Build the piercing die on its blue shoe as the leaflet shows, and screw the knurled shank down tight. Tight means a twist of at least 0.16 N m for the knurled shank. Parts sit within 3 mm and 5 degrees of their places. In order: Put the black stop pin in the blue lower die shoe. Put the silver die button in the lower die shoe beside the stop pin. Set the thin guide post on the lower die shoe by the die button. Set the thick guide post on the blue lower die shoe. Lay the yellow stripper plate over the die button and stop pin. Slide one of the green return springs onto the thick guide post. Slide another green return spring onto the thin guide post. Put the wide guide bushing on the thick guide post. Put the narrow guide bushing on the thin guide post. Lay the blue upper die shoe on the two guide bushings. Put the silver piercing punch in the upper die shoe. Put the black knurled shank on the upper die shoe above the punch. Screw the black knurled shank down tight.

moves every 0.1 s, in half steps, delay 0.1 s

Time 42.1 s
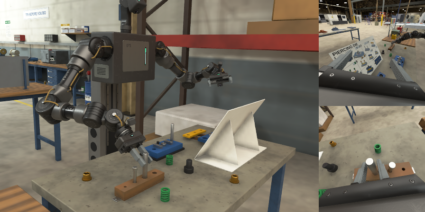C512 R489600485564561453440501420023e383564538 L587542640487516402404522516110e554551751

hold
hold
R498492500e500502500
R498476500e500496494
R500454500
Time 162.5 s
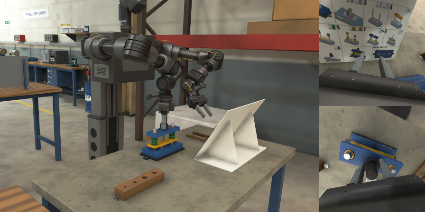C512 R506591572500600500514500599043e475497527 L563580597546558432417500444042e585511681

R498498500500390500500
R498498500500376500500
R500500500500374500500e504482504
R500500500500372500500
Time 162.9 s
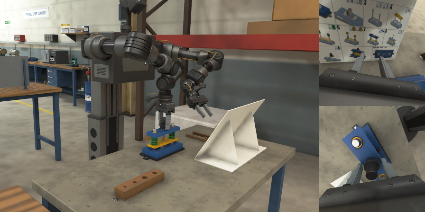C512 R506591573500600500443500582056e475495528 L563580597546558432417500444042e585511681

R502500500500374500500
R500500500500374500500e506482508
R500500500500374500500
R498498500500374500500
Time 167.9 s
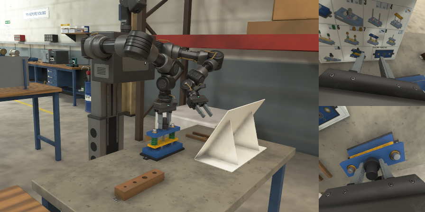C512 R506591572500600500423500436042e476494528 L563580597546558432417500444042e585510681

R500500500500542500500
R500500500500488500500
hold
hold
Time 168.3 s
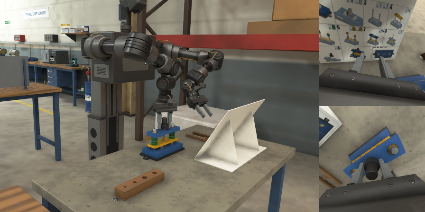C512 R506591572500600500412500452042e475495528 L563580597546558432417500444042e585510681

hold
hold
R500500500500516500500
R500500500500532500500
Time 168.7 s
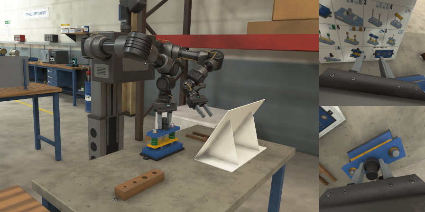C512 R506591572500600500418500443041e475495528 L563580597546558432417500444042e585510681

R500500500500540500500
R500500500500534500500
R500500500500522500500
hold
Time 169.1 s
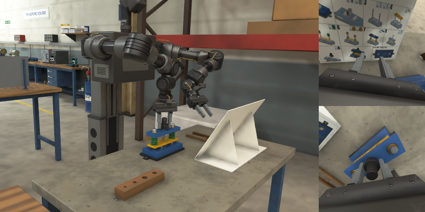C512 R506591572500600500408500462041e475496528 L563580597546558432417500444042e585510681

hold
hold
R500500500500488500500
R500500500500478500500
R500500500500478500500
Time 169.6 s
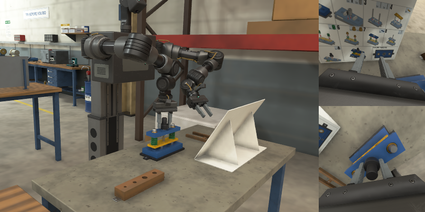C512 R506591572500600500407500463042e475496527 L563580597546558432417500444042e585510681

hold
hold
hold
hold
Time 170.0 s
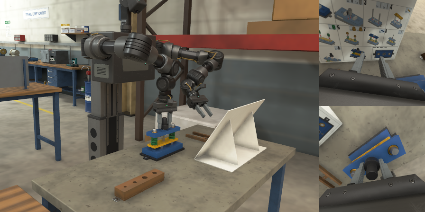C512 R506591572500600500411500454041e475496527 L563580597546558432417500444042e585510681

R500500500500500500515
hold
hold
hold
R498490500
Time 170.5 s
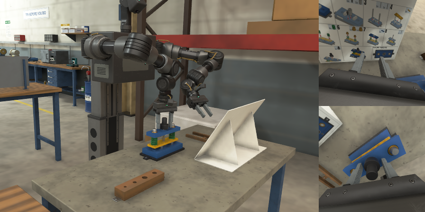C512 R506591572500600500411500454056e475496527 L563580597546558432417500444042e585510681

R498474500e498474500
R500450500e496454500
R500428500e492436500
R491416490e482414499
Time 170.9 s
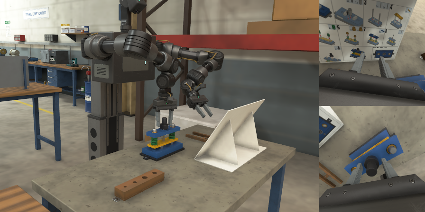C512 R506587572500600500411500454056e475492527 L563580596546558432417500444042e585511681

R478418471e461412486
R461430448e436426469
R446442427
R442452421
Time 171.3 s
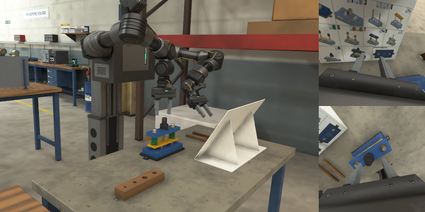C512 R503572568500600500411500454056e468477525 L564580597546558432417500444042e585510681

R444460425
R457470442
R470478459
R485488479
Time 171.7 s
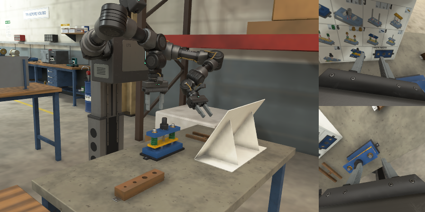C512 R494564555500600500411500454056e451471516 L563580596546558432417500444042e585510681

R493494490
hold
hold
hold
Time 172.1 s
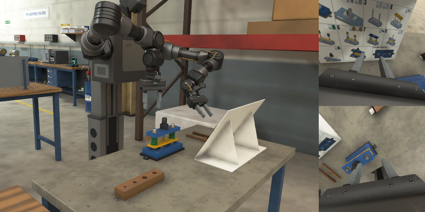C512 R491562551500600500411500454056e447471515 L563580597546558432417500444042e585510681

hold
hold
hold
hold
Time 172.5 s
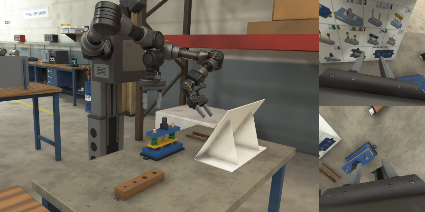C512 R491562551500600500411500454056e447471515 L563580597546558432417500444042e585510681

hold
hold
